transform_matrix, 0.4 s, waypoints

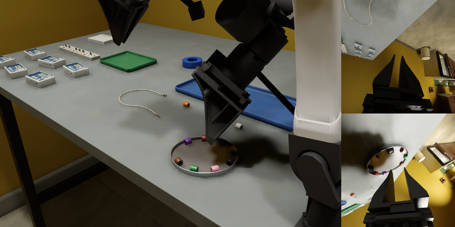R 271 268 51, 43 53 -73, -42 83 36, 30. L 455 293 202, 51 23 -83, -36 93 3, 17. Camera -32 698 358, 61 -65 -45, -75 -66 -5
right matrix: -0.799 -0.423 0.427 0.271 -0.154 0.831 0.534 0.268 -0.581 0.361 -0.729 0.051; gripper: 0.030
left matrix: -0.777 -0.362 0.515 0.455 -0.284 0.931 0.228 0.293 -0.562 0.031 -0.827 0.202; gripper: 0.017

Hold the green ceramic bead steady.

right matrix: -0.800 -0.409 0.439 0.266 -0.144 0.842 0.520 0.288 -0.582 0.353 -0.733 0.036
